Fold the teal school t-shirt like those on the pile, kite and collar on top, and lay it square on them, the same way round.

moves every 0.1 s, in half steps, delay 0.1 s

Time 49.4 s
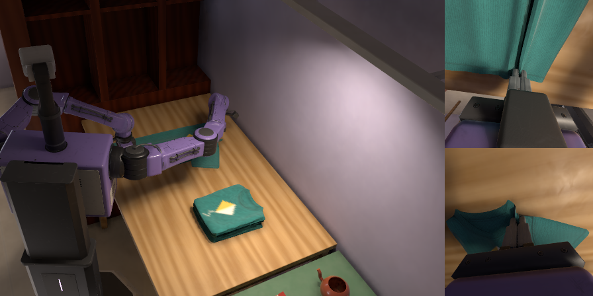C540 R516831654500600500546500411006e504766572 L420831606500600500547500412004e342748594

R487466524504500500500 L487464526504500502500
R483460530508500498500 L483462528506500502500
R483456536510500498500 L481458534508500504500
R483456538512500498500 L479456537508500504500
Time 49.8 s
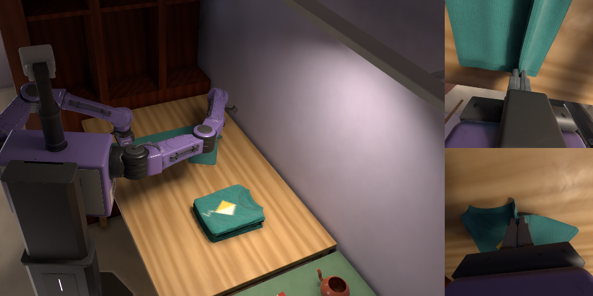C540 R515826658500600502546502411006e502764574 L418826610499600502547502412004e340745594

R481456540512500500500 L479454539508500506500e488476496
R479456539512500500500 L477456539508500506500e486482498
R479456539512500500500 L477458537510500506500
R481458538512500498500 L479460537510500504500
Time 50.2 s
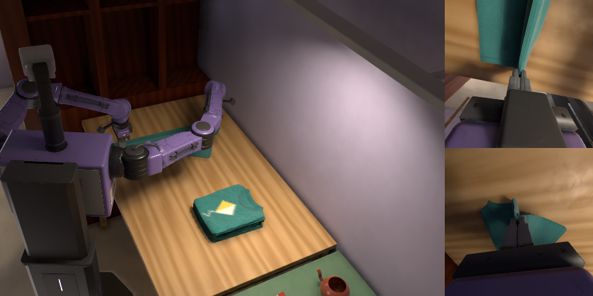C540 R512818664500600509546508412006e500762576 L414818616496600506546507412004e338740594

R481460536512500500500 L481460536510500504500
R483464534510500500500 L483464532508500504500
R483466534510500500500 L483466532508500504500
R483466534510500500500 L483468532508500504500
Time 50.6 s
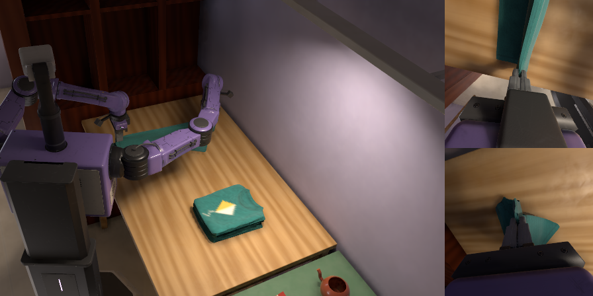C540 R508811671500599515546514412006e498760579 L411811623494599512546513412004e336737593

R485466532510502500500 L481466532508500504500
R483466532510502500500 L483466530508500504500
R485468530510502500500e484496516 L483468530508500504500e494490498
R483470530510500500500 L483468530508500504500e494492498
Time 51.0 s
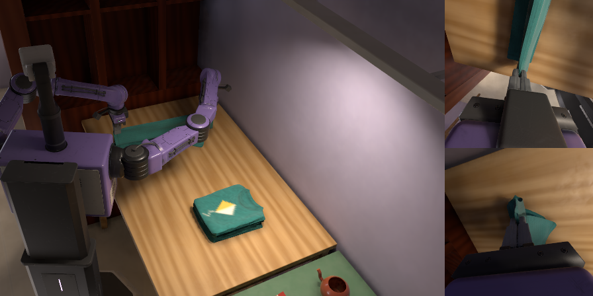C540 R505805677500598521545519413006e495758582 L408805628491598517546519413004e335733592

R485470530510500502500 L483470530508500504500e494492498
R485470532512500502500 L483470530510500506500e498490496
R485470530512502502500 L483472530510500506500e498490496
R485470530512502500500 L485472530510500504500e498488496
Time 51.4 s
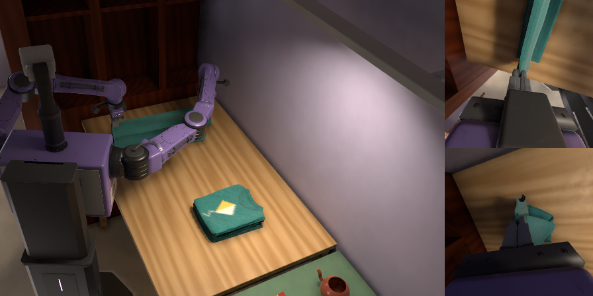C540 R503800682499596527545525414006e492757585 L405800634489597522545525414004e334732591

R483472530510502500500 L485472530508500504500e498490496
R485474528510500500500 L485474526508500504500
R490482518 L490482518
L494490510504500502500
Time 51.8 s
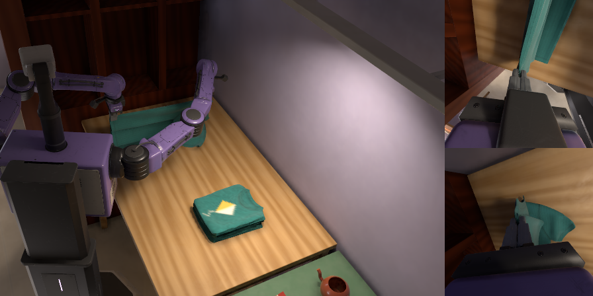C540 R500796686499595532544529415006e490755586 L403796638486596526544529415004e334730591

hold
hold
hold
hold
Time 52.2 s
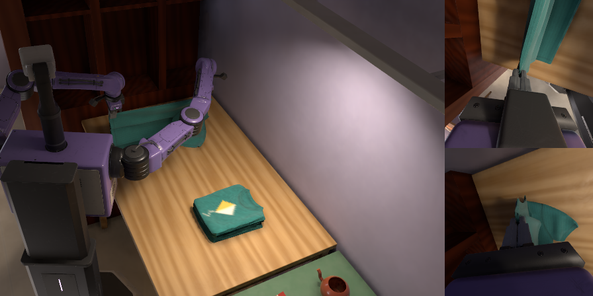C540 R500795688499594534544531416006e489755587 L402794639486595527544531416004e334730591

hold
L500500498
R502500498
hold
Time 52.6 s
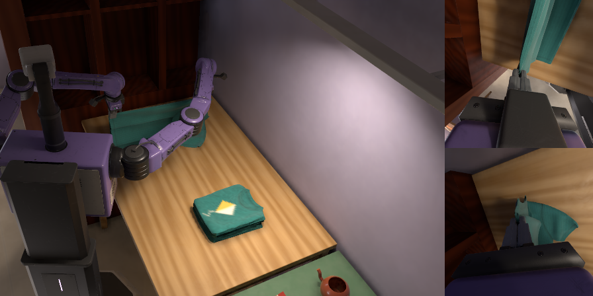C540 R500795688499594534544531416006e489755587 L402794639486595527544531416004e334730591

hold
hold
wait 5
R500492500500500502500 L500492500
R500486500502500502500 L500486500
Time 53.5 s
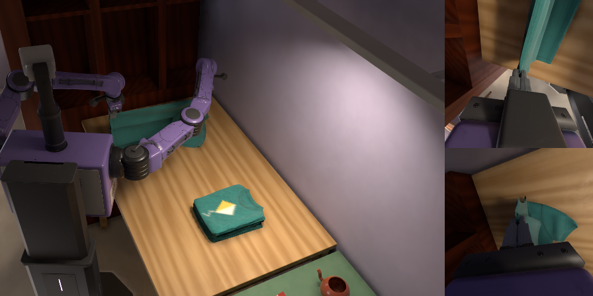C540 R500795687499594534544531416006e489755587 L402795639486595527544531416004e334730591

R500482500 L500482498502500500500
R500484498504500502500 L500486496504500502500
R502490496504500502500
R502496494504500502500 L502498494504500502500
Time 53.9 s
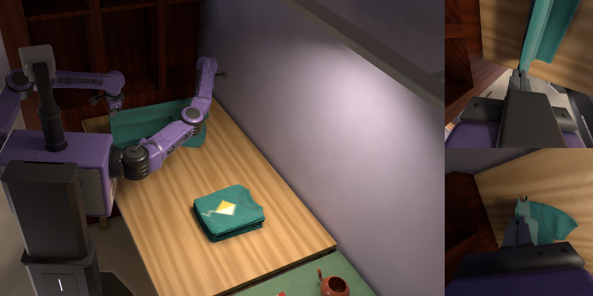C540 R500792687498594534544532416006e490754586 L402792639485595528544532416004e334728590

R504502490504500502500 L504500490504500502500
R506504488506500502500 L506502486506500502500
R508502484506500502500 L506502484506500504500
R508502482506500504500 L508504482506500504500
